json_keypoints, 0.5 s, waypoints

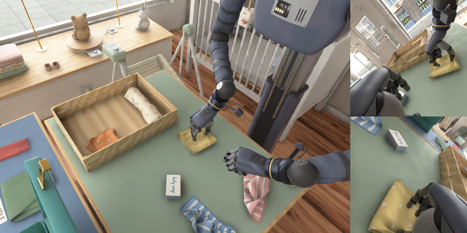R 356 -77 818, 0 0 -100, 99 -13 0, 27, tips 15 18 124, 15 76 125, 6 44 74, -10 40 66, -22 39 60. L 426 136 918, 9 -36 -93, -24 90 -37, 29, tips 15 -16 124, 15 -78 125, 6 -44 74, -10 -40 65, -21 -39 60. Base. Camera 872 328 1604, -46 -51 -72, -76 65 3
{"right": {"points": [355.2, -76.0, 937.7, 332.2, -73.6, 817.7, 378.8, -79.6, 817.8], "thumb": [15.0, 17.8, 124.1], "index": [15.4, 75.9, 125.0], "middle": [6.3, 43.6, 74.3], "ring": [-9.7, 40.5, 65.8], "little": [-21.5, 39.1, 59.8]}, "left": {"points": [414.7, 178.5, 1029.8, 420.0, 157.9, 909.1, 431.8, 113.5, 927.4], "thumb": [15.1, -16.2, 124.4], "index": [14.9, -77.6, 125.1], "middle": [6.4, -43.6, 74.4], "ring": [-9.6, -40.5, 65.5], "little": [-21.4, -39.1, 59.9]}, "base": [0.0, 0.0, 0.000]}

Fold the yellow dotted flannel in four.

{"right": {"points": [355.2, -76.4, 932.5, 336.0, -74.4, 812.5, 375.0, -79.5, 812.6], "thumb": [15.4, 23.0, 124.6], "index": [14.7, 68.9, 125.7], "middle": [6.4, 43.6, 74.4], "little": [-21.4, 39.1, 59.5]}, "left": {"points": [414.8, 178.2, 1029.8, 420.0, 157.9, 909.1, 431.9, 113.0, 927.5], "thumb": [15.0, -15.2, 124.3], "index": [15.1, -76.9, 125.3], "middle": [6.5, -43.7, 74.5], "ring": [-9.6, -40.5, 65.6], "little": [-21.2, -39.1, 60.0]}, "base": [-0.3, 0.0, 0.001]}
